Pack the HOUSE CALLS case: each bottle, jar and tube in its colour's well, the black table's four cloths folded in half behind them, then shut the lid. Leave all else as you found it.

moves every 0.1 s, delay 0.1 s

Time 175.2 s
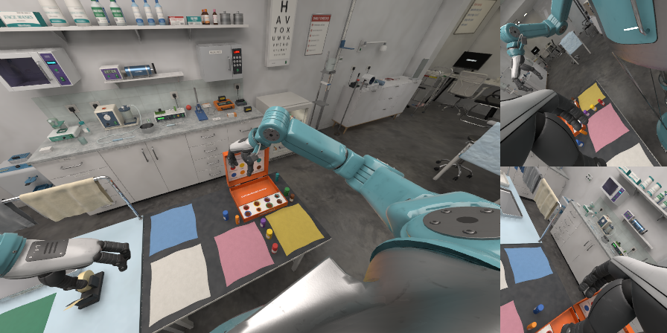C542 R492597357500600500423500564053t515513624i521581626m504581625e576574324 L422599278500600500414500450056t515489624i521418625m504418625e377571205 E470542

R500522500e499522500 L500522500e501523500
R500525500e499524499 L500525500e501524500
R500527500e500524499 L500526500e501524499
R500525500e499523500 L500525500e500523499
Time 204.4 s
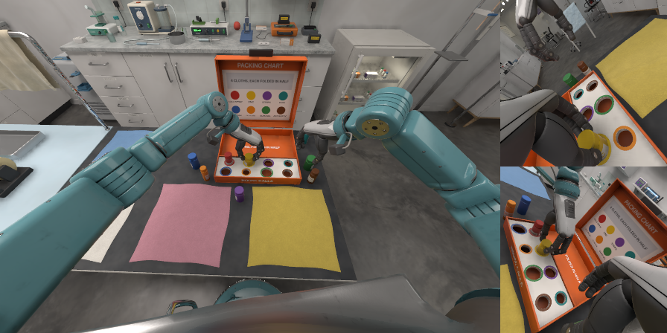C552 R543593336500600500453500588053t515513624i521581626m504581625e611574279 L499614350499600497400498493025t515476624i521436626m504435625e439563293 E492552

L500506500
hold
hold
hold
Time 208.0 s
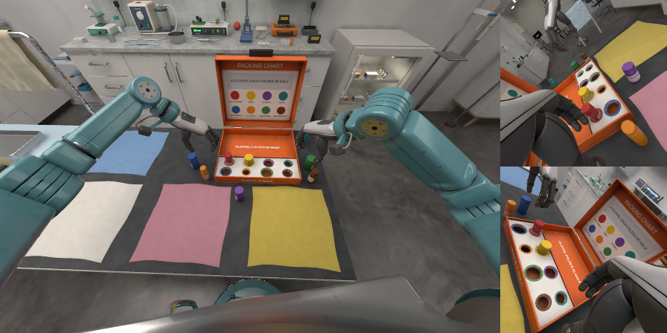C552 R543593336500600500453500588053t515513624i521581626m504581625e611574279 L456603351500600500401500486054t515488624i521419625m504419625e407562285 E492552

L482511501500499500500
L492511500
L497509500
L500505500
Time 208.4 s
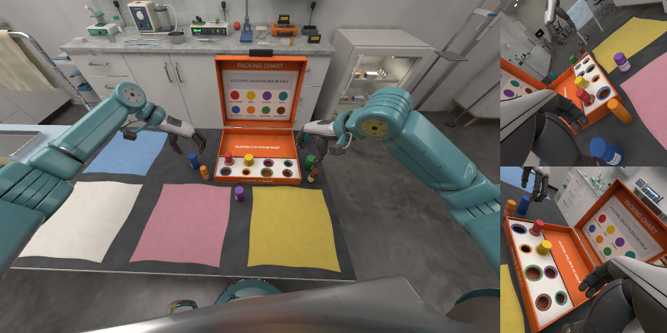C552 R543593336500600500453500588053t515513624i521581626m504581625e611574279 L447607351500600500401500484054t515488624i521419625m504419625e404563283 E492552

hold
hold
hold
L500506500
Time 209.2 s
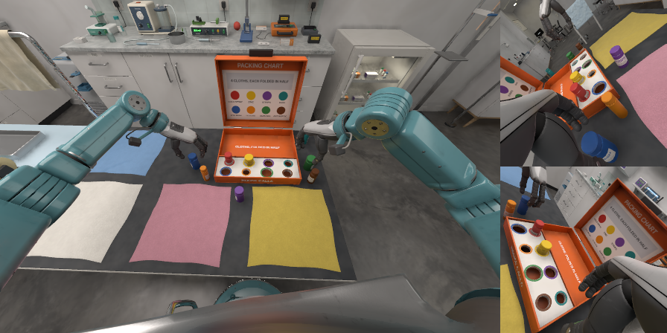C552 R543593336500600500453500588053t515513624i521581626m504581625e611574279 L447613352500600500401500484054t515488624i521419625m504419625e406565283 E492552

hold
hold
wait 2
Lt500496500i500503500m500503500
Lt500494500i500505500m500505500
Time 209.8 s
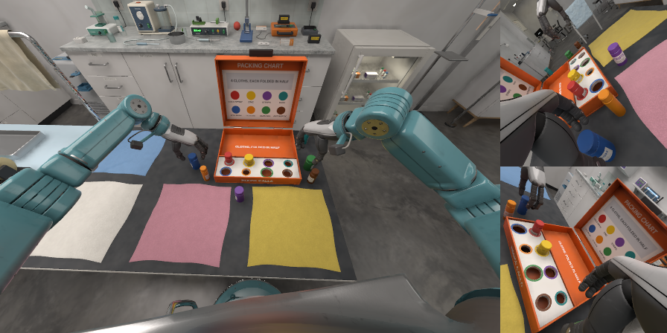C552 R543593336500600500453500588053t515513624i521581626m504581625e611574279 L447615351500600501401500484053t515487624i521419625m504419625e406566282 E492552

Li500505500
Lt500495500i500505500m500505500
Lt500496500i500505500m500505500
Lt500496500i500505500m500505500
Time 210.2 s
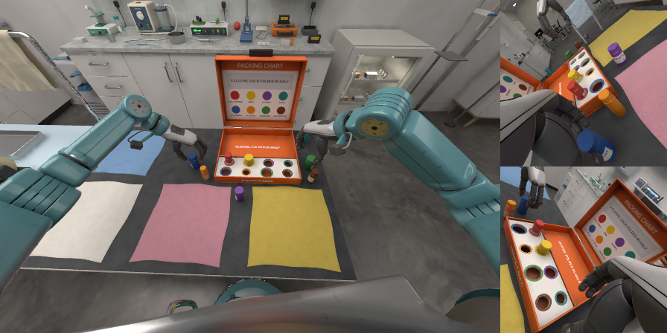C552 R543593336500600500453500588053t515513624i521581626m504581625e611574279 L446615351500600501401500484041t515481624i521425625m504425625e406566282 E492552

Lt500496500i500505500m500505500
Lt500496500i500505500m500505500
Lt500496500i500505500m500505500
Lt500495500i500505500m500505500
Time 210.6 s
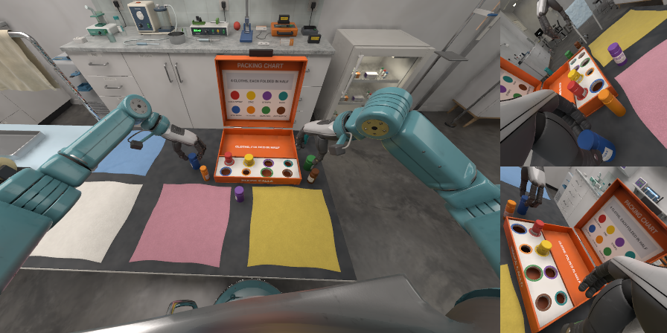C552 R543593336500600500453500588053t515513624i521581626m504581625e611574279 L446615351500600501401500484030t515477625i521432625m504432625e406566282 E492552

Lt500495500i500505500m500505500
Lt500500499i500505500m501500500
Lt500495499i500502500m500501500
Lt501490498i500504499m500502499
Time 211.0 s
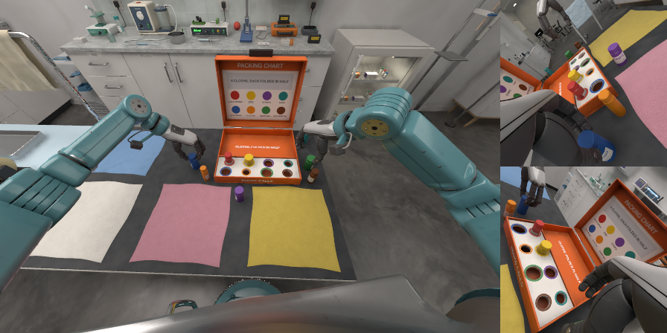C552 R543593336500600500453500588053t515513624i521581626m504581625e611574279 L447615351500600501401500484026t515476625i521436626m504434625e405566282 E492552

Lt501488498i500504498m500503499
Lt501490498
Lt501490498i499507498m500505499
hold
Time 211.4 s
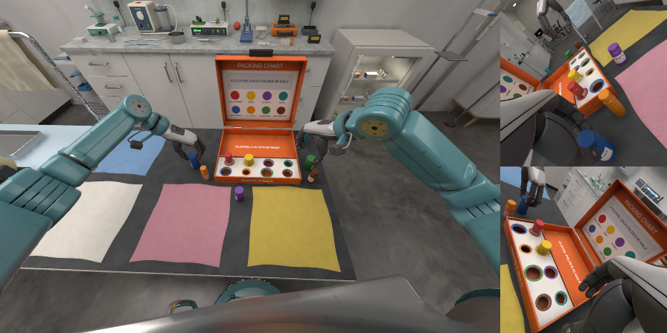C552 R543593336500600500453500588053t515513624i521581626m504581625e611574279 L446615351500600501401500484024t515473624i522435625m504434625e406566282 E492552

hold
L500496501
L500491501
L500483500
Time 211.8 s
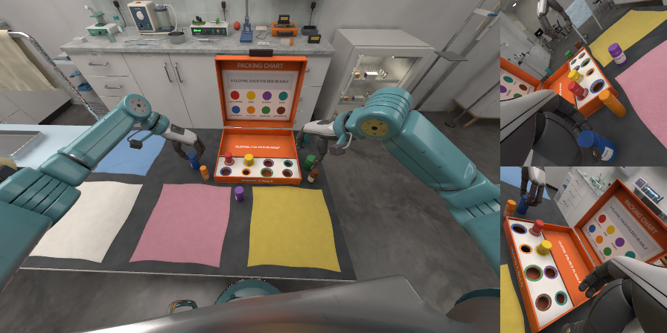C552 R543593336500600500453500588053t515513624i521581626m504581625e611574279 L446614352500600500401500484023t515474625i521436625m504435626e406566282 E492552

L500475500e494487502
L500466500e493482504
L502460499
L511467495
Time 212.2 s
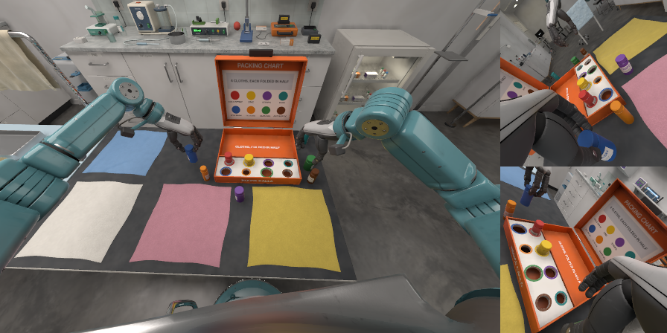C552 R543593336500600500453500588053t515513624i521581626m504581625e611574279 L447602352500600501401500484023t515474625i521436625m504435626e403561283 E492552

L522478491
L533490488
L539497485499500500500
L542500483
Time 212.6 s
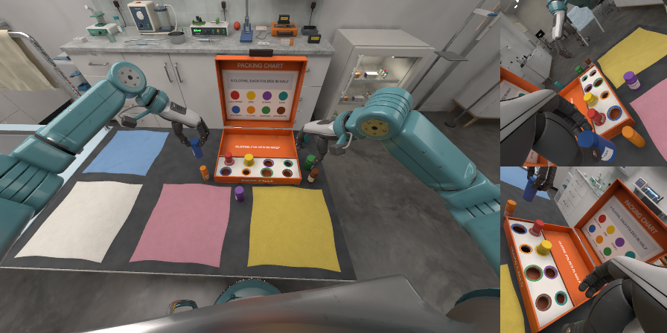C552 R543593336500600500453500588053t515513624i521581626m504581625e611574279 L457594348500600501401500484023t515474625i521436625m504435626e403558284 E492552

L542501483
L539503485
L533508487
L521516492
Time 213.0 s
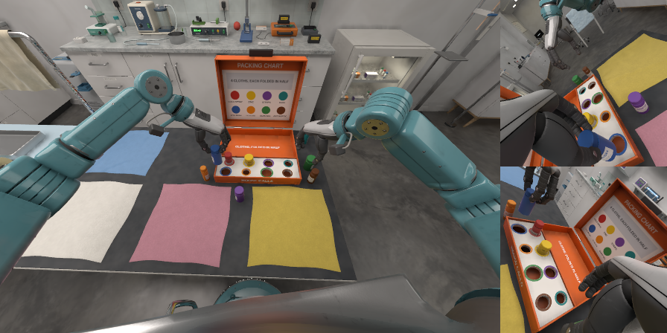C552 R543593336500600500453500588053t515513624i521581626m504581625e611574279 L474595341499600500401499484023t515474625i521436625m504435626e407561285 E492552

L508521496
L501518499
L500512500
L500506501
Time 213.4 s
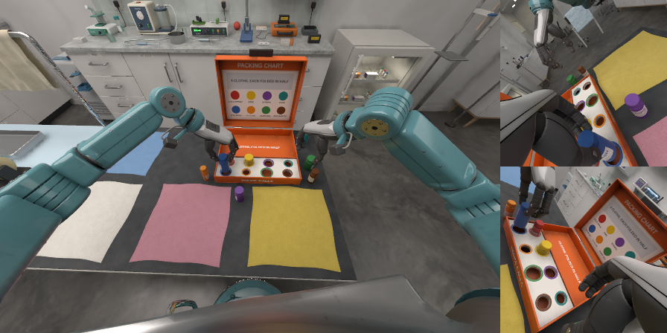C552 R543593336500600500453500588053t515513624i521581626m504581625e611574279 L478602339500600500401500484023t515474625i521436625m504435626e409565284 E492552

hold
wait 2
L500500500
L500502500501501500500t500489498i500506499m501504498
L500504500502500500500
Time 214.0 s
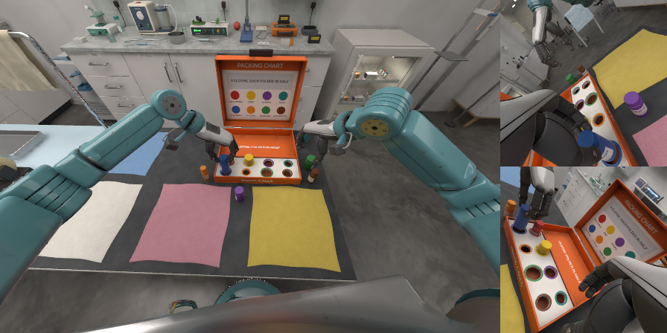C552 R543593336500600500453500588053t515513624i521581626m504581625e611574279 L478603339500600500401500484023t515474625i521436625m504435626e409566284 E492552

L500504500503500499500
L500504500
L500505500e497499499
L500506500e498499500
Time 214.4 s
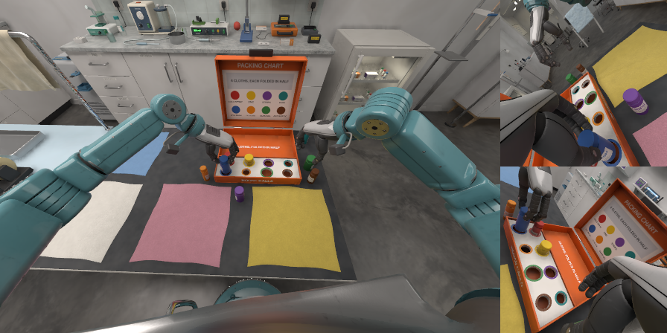C552 R543593336500600500453500588053t515513624i521581626m504581625e611574279 L478605339501600503401501485024t515474625i521435626m504435625e409568283 E492552

L499505500
L500505500
L500506500
L500506500
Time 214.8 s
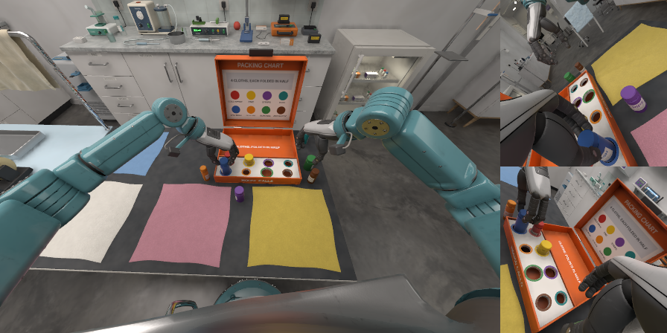C552 R543592336500600500453500588053t515513624i521581626m504581625e611574279 L478607339501600503401501484024t515474625i521435626m504435625e408568283 E492552

L500506500
L500506500
L500506500
L500505500
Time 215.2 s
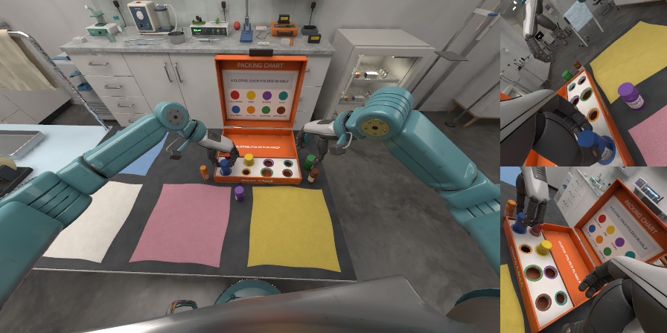C552 R543592336500600500453500588053t515513624i521581626m504581625e611574279 L478610339501600503401501485024t515474625i521435626m504435625e409569283 E492552

L500505500
L500505500
L500506500
L500504500
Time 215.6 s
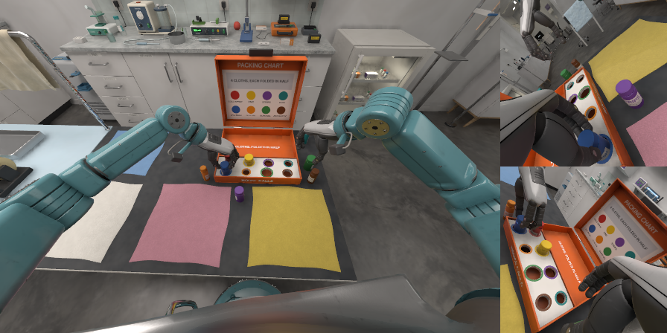C552 R543592336500600500453500588053t515513624i521581626m504581625e611574279 L478612339501600503401501484024t515474625i521435626m504435625e409570282 E492552

L500502500
Lt501488497i499507498m500505498
Lt501487497m500506498
Lt502486496i499508497
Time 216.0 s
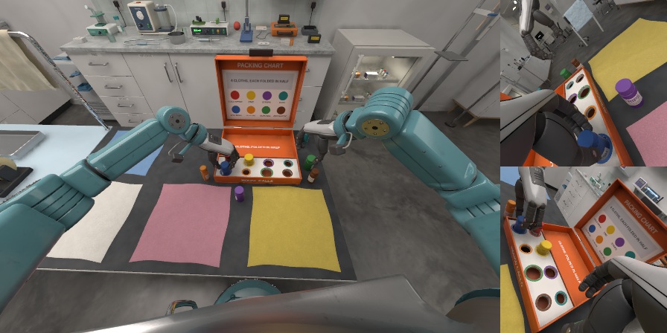C552 R543592336500600500453500588053t515513624i521581626m504581625e611574279 L478613340501600503401501484023t515474625i521436626m504435625e409570282 E492552

L500502499t501493499i500504499m500503499
Lt500501500i501500500m501500500
Li500499500m500499500
Lt500501500i500498500m500498500
Lt500502500i500497500m500497500
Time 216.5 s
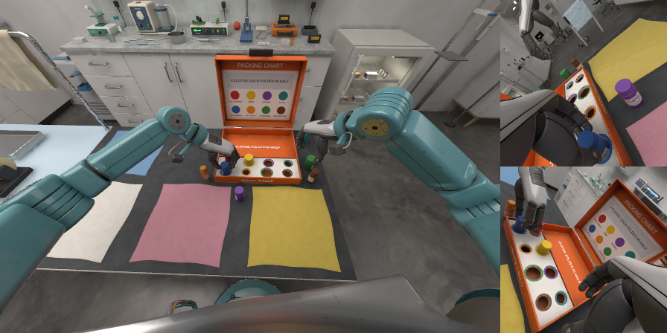C552 R543592336500600500453500588053t515513624i521581626m504581625e611574279 L478613339501600503401501484026t515475625i522435626m504434626e409570282 E492552

Lt500503500i500497500m500497500
Lt500508500i500491500m500492500
Lt501506500
hold
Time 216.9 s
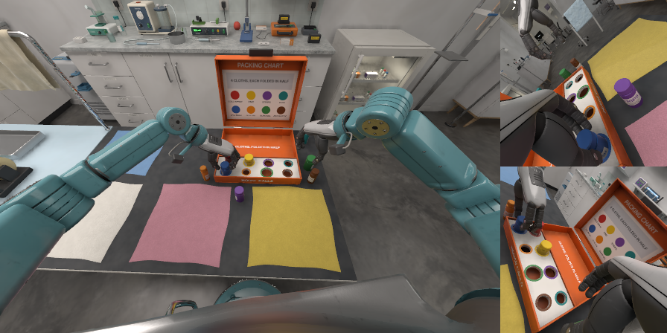C552 R543592336500600500453500588053t515513624i521581626m504581625e611574279 L478613339501600503401501485034t514479625i521430626m504429626e409570282 E492552

Lt500500499
hold
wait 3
L500496500t500502501i500498500m500498500
L500491500
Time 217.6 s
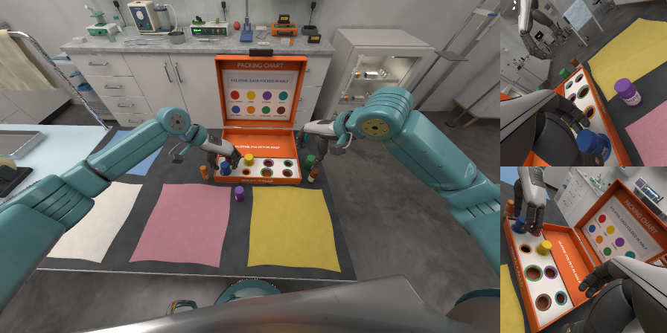C552 R543592336500600500453500588053t515513624i521581626m504581625e611574279 L478613339501600503401501484042t515481624i522424626m504424626e409570282 E492552

L500483500t500502500
L498476500
L490477499
L479483498499500501500
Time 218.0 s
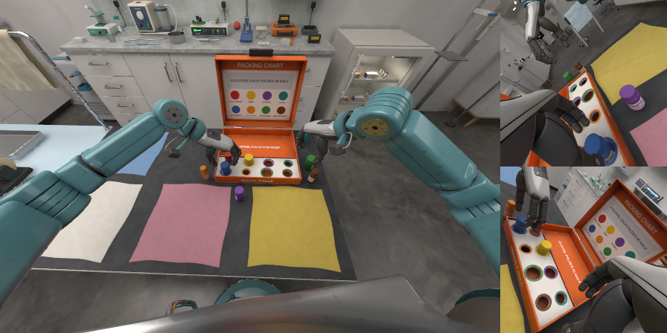C552 R543592336500600500453500588053t515513624i521581626m504581625e611574279 L477606339501600503401501484046t515484624i522423626m504423626e408568283 E492552

L467493497498500501500
L461502496
L467509495498500500500
L478511497
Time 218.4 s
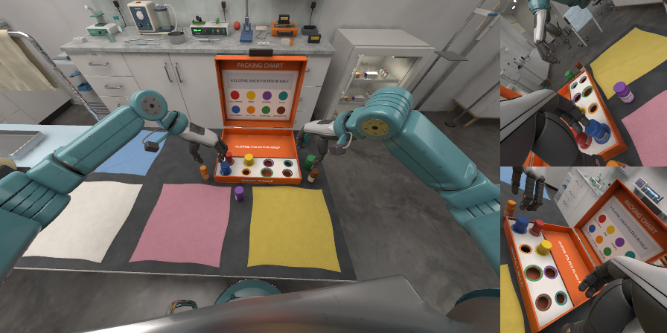C552 R543592336500600500453500588053t515513624i521581626m504581625e611574279 L465603338500600502401500484046t515484624i522422626m504422626e401566279 E492552

L490512499
L497510500
L499506500
hold
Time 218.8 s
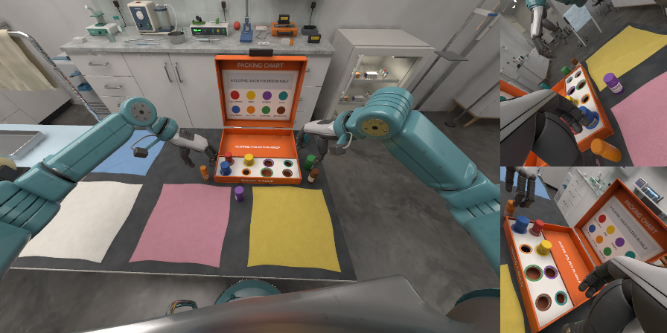C552 R543592336500600500453500588053t515513624i521581626m504581625e611574279 L459607337500600500401500484046t515484624i522422626m504422626e398568276 E492552

hold
hold
L501506500t500498500i500501500m500501500
L501512500t501494499i499504499m500502499
L500515500499500500500t500498500i500503500m500503500
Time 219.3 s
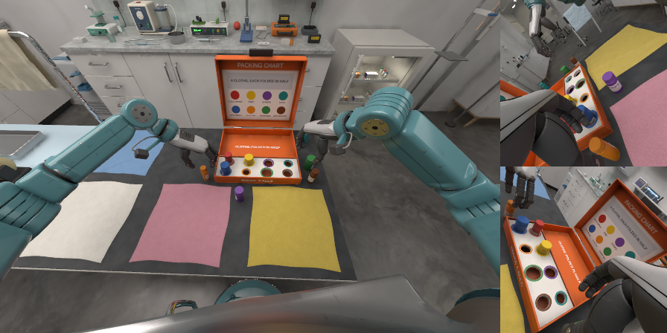C552 R543592336500600500453500588053t515513624i521581626m504581625e611574279 L459609337500600500401500484046t515484624i522423626m504423626e398568276 E492552

L500514500t500497500i500502500m500502500
L500509500t500494500i500504500m500503500
Lt500499500i500501500m500501500
Lt500501500
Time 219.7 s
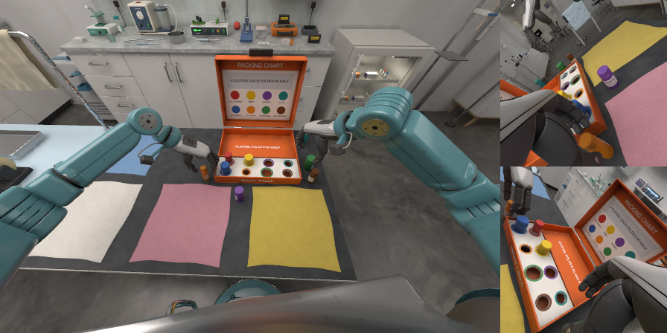C552 R543592336500600500453500588053t515513624i521581626m504581625e611574279 L459614337500600499401500484038t515479624i521426625m504426625e399570276 E492552

hold
Lt500499500i500503500m500503500
Lt500496500i500505500m500505500
Li500505500m500505500
Lt500496500i500505500m500505500
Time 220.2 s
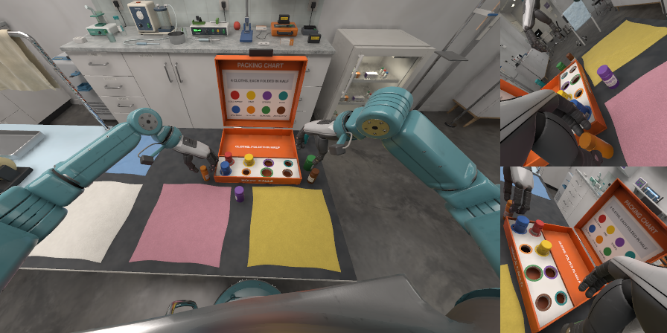C552 R543592336500600500453500588053t515513624i521581626m504581625e611574279 L459614337500600500401500484032t515477624i521430625m504430625e399570276 E492552

Lt500497500i500505500m500505500
Lt500497500i500505500m500505500
Lt500497500i500505500m500505500
Lt500496500i500505500m500505500
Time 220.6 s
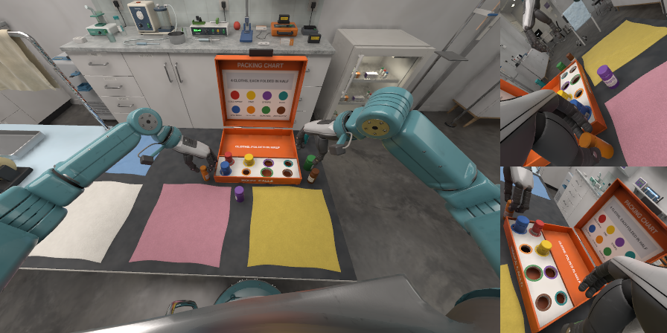C552 R543592336500600500453500588053t515513624i521581626m504581625e611574279 L459614337500600500401500484022t515473624i521436625m504436625e399570276 E492552

Lt500496500i500505500m500505500
Lt500496500i500506500m500505500
Lt500498499i500502499m500501499
Lt500493498i499504498m500501499
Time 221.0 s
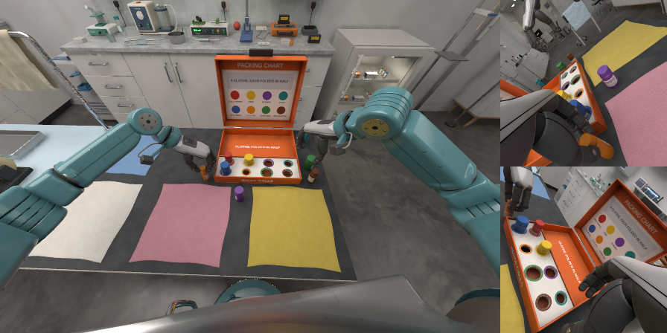C552 R543592336500600500453500588053t515513624i521581626m504581625e611574279 L459614337500600500401500484016t515472625i521441626m504440626e399570276 E492552

Lt501487496i499506497m500503498
Lt501486496i499508497
Lt501487497i500509497m500505498
hold
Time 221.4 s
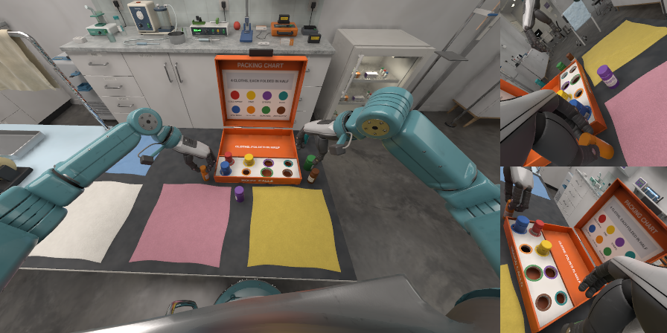C552 R543592336500600500453500588053t515513624i521581626m504581625e611574279 L459614337500600500401500484015t515470624i521441625m504440625e399570276 E492552

hold
L500496500
L500492500
L500484500e496490503
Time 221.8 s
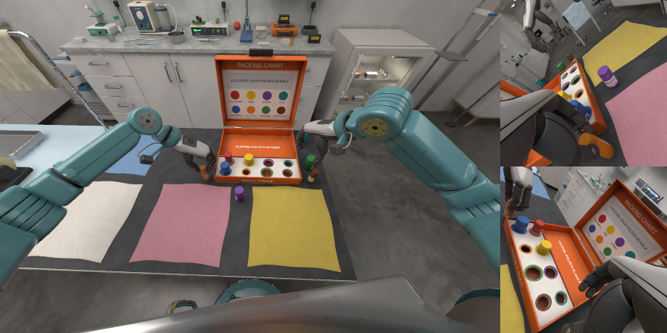C552 R543592336500600500453500588053t515513624i521581626m504581625e611574279 L459613337500600500401500484014t515470624i522441625m504440625e399570276 E492552

L500476500
L500466500
L501461500
L507464501
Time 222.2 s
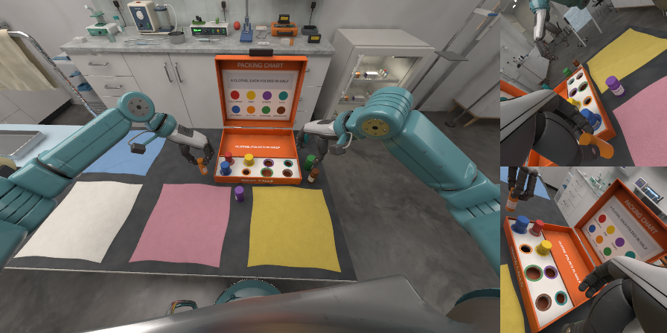C552 R543592336500600500453500588053t515513624i521581626m504581625e611574279 L459602337500600500401500484014t515470624i522441625m504440625e398565277 E492552

L516472501
L528484501
L538494502
L543500502
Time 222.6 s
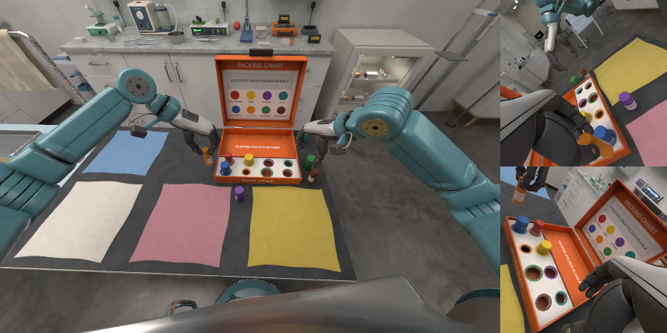C552 R543592336500600500453500588053t515513624i521581626m504581625e611574279 L468592337500600500401500484014t515470624i522441625m504440625e401561282 E492552

L544500502
L543500502
L542501502
L537507502e524499509
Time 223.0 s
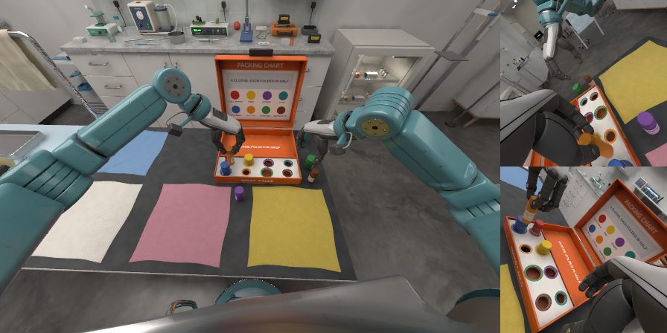C552 R543592336500600500453500588053t515513624i521581626m504581625e611574279 L486592338500600499401500484014t515470624i522441625m504440625e413561288 E492552

L529513502
L516520501
L505523500
L500519500
